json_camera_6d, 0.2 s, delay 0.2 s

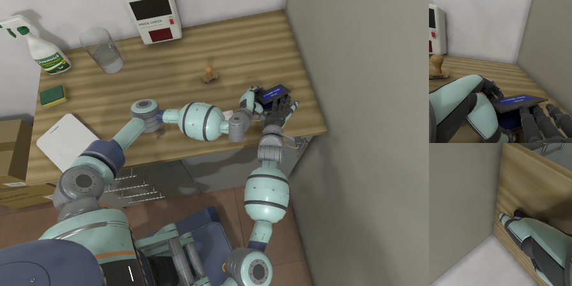R 211 -171 847, -7 -99 -9, 42 -11 90, 30, tips 56 104 74, 26 144 97, 5 153 102, -21 145 97. L 186 -150 975, 71 -2 70, 30 91 -28, 67, tips 18 -9 124, 26 -90 125, 5 -91 126, -10 -43 56. Camera 871, -9 -39 -92
{"right": {"position": [0.211, -0.171, 0.847], "rotation": [0.903, -0.020, -0.429, 0.425, -0.113, 0.898], "gripper": 0.030, "thumb": [0.056, 0.104, 0.074], "index": [0.026, 0.144, 0.097], "middle": [0.005, 0.153, 0.102], "ring": [-0.021, 0.145, 0.097]}, "left": {"position": [0.186, -0.150, 0.975], "rotation": [0.633, -0.406, -0.658, 0.300, 0.913, -0.275], "gripper": 0.067, "thumb": [0.018, -0.009, 0.124], "index": [0.026, -0.090, 0.125], "middle": [0.005, -0.091, 0.126], "ring": [-0.010, -0.043, 0.056]}}

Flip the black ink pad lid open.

{"right": {"position": [0.212, -0.171, 0.847], "rotation": [0.903, -0.018, -0.430, 0.425, -0.116, 0.898], "gripper": 0.030, "thumb": [0.056, 0.104, 0.074], "index": [0.026, 0.144, 0.097], "middle": [0.005, 0.153, 0.102], "ring": [-0.016, 0.145, 0.097]}, "left": {"position": [0.186, -0.152, 0.970], "rotation": [0.639, -0.407, -0.652, 0.289, 0.913, -0.287], "gripper": 0.069, "thumb": [0.018, -0.008, 0.124], "index": [0.026, -0.091, 0.125], "middle": [0.005, -0.092, 0.126], "ring": [-0.010, -0.043, 0.056]}}
